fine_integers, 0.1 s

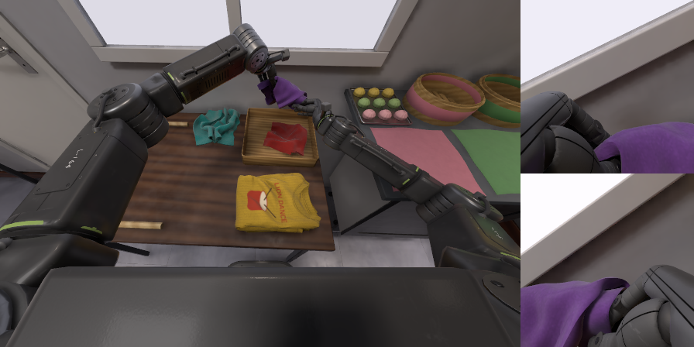R 648 -126 948, 51 82 -24, 85 -53 0, 0, tips 12 31 106, 17 42 105, 3 41 107, -10 38 103, -23 40 92. L 693 -48 996, 8 -34 -94, -99 3 -10, 0, tips 15 -31 104, 19 -44 106, 4 -42 106, -11 -39 102, -23 -40 92. Base. Head 0 58. Camera 124 -1 1336, 53 0 -85, 0 -100 0
64837,-12617,94822,-18279,-10112,-14313,0,1203,3118,10553,1687,4200,10541,325,4085,10672,-1017,3849,10254,-2300,3973,9150,69324,-4792,99641,20189,-21230,4611,15,1465,-3067,10426,1873,-4436,10620,426,-4249,10599,-1078,-3889,10241,-2271,-4034,9188,0,0,0,17,10109

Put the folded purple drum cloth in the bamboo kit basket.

65136,-13292,94901,-18511,-9885,-13846,0,1466,5126,9777,1637,3074,10068,394,3401,10337,-1015,3866,10251,-2278,3997,9121,69678,-5169,99352,20252,-21336,4603,0,1548,-5542,9308,1574,-2658,9818,371,-3445,10154,-1054,-3798,10196,-2279,-4073,9188,-8,-2,2,30,10097
